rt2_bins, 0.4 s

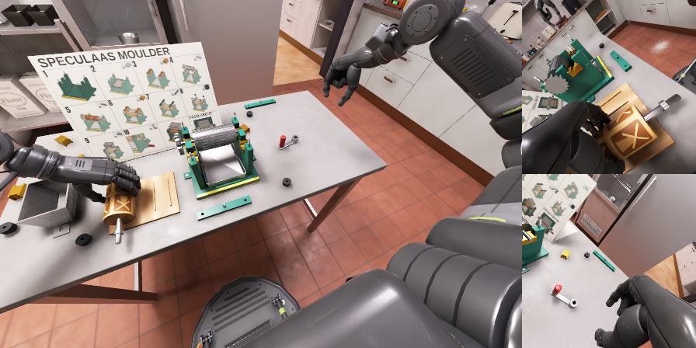R 484 -433 1013, 0 0 -100, 99 16 0, 23, tips 15 20 125, 15 73 126, 6 44 74, -10 40 66, -21 40 59. L 491 193 842, 0 0 -100, 2 100 0, 52, tips 15 -14 124, 21 -81 125, 4 -81 125, -13 -81 121, -27 -78 109. Base. Camera 140 -34 1267, 53 -29 -80, -40 -91 6

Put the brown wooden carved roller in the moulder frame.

0 128 128 128 128 128 128 192 128 128 128 128 128 128 128 128 128 128 128 128 128 128 128 128 128 137 128 127 129 159 128 122 125 128 133 126 129 132 127 129 130 128 128 130 128 128 128 128
